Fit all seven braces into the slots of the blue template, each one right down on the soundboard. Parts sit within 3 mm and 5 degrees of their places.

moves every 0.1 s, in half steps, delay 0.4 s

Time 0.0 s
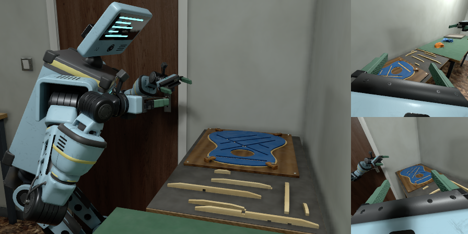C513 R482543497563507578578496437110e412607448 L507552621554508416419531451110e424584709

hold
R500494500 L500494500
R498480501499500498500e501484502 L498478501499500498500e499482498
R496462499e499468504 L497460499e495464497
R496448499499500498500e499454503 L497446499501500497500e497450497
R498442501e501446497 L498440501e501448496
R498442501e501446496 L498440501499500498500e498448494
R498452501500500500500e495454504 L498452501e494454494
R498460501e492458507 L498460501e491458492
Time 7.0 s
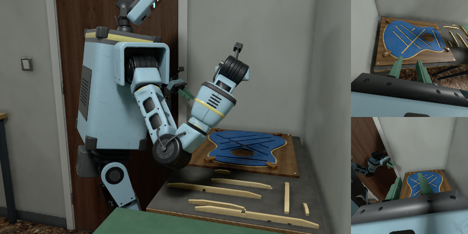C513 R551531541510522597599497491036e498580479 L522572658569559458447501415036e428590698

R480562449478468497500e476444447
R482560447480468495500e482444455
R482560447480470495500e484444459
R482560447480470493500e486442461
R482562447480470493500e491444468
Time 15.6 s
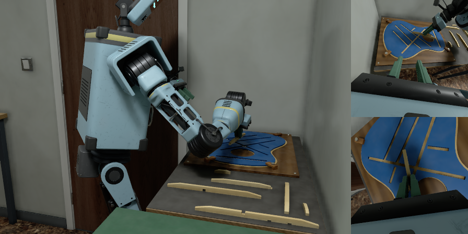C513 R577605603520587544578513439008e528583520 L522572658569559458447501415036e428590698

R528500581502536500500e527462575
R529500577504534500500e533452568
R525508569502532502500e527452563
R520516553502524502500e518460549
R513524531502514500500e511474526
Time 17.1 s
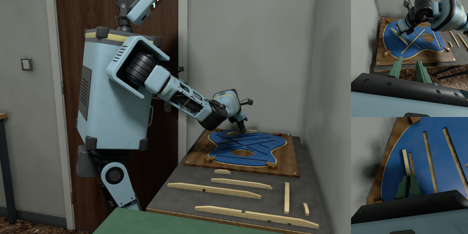C513 R590611640540587529530517406008e537569555 L522572658569559458447501415036e428590698

R498516494498502504500e508492494
R498516490498502504500e506494492
R498516490498502502500e502500494
R502506494
R502504494
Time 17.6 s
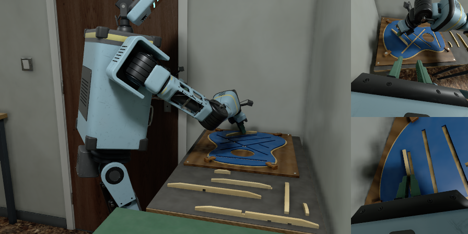C513 R590613639540588527529516406008e537569554 L522572658569559458447501415036e428590698

R504502494
R504502498
R504502498496500498500
R502504500492500496500
R502504500488500493500e505484514
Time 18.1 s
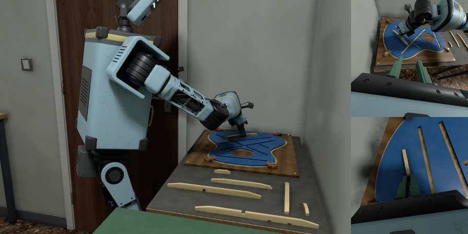C513 R590615638539588526528516405008e538569553 L522572658569559458447501415036e428590698

R500506500484500493500
R500504500484500493500e505480522
R500504500488500495500
R500504500492500498500e506486510
Re506490504
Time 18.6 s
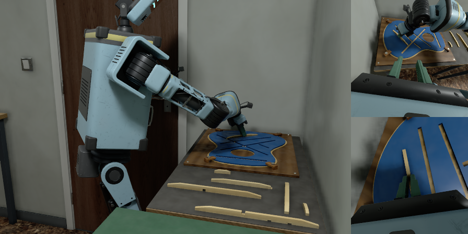C513 R591616638542589519528507404008e539566556 L522572659569559458447501415036e428590698

hold
hold
R500502498500500500528
hold
hold
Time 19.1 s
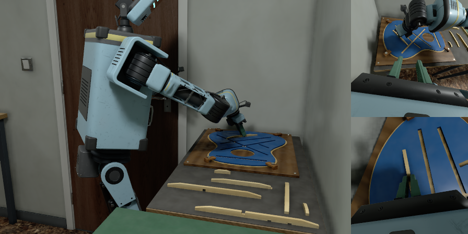C513 R591616638544589513528500404008e540563559 L522572658569559458447501415036e428590698

hold
hold
hold
hold
hold
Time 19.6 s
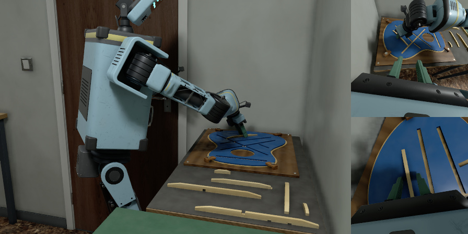C513 R591616638544589513528500404036e540563559 L522572658569559458447501415036e428590698

R500488502
R500476500
R500460496500498500500
R499452488500494500500
R497458474500486500500
R492476460500476500500
R488492447498468500500
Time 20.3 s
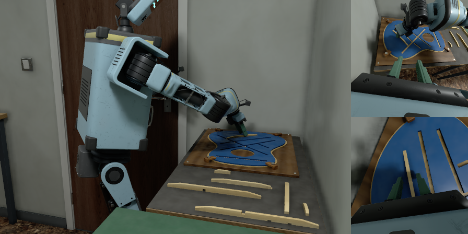C513 R591613638544589514529500404036e541561558 L522572659569559458447501415036e428590698

R487500441500464500500
R487502439500462500500
R487502439500462500500
R485502439500464502500
R485504437500464502500
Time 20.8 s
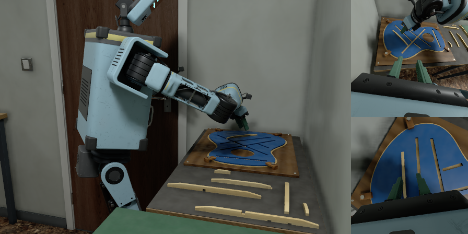C513 R589605630542588521545500410036e545560545 L522572658569559458447501415036e428590698

R487502437500462500500
R487502437500462500500
R487502437500462500500
R487502437500464500500
R485502437500464500500
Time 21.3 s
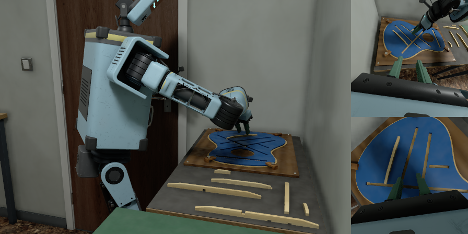C513 R585605612531588536575500434036e545559517 L522572658569558458447501415036e428590698

R485502437500462500500
R485502435498462500500
R485502435498462500500
R487502435500462502500
R487502435500462502500
